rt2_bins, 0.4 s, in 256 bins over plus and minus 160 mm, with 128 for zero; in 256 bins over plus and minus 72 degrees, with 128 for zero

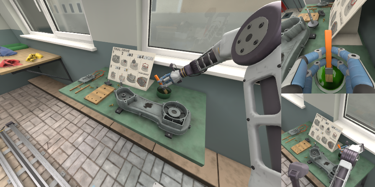R 910 385 106, -10 77 -63, 99 9 -6, 9, tips 18 -11 146, 18 14 146, -18 14 146, -18 -11 145. Base. Head 29 39. Camera 313 231 491, 68 37 -63, 48 -88 0

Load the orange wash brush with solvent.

0 127 128 120 128 128 128 255 128 128 128 128 128 128 128 128 128 128 128 128 128 128 128 128 128
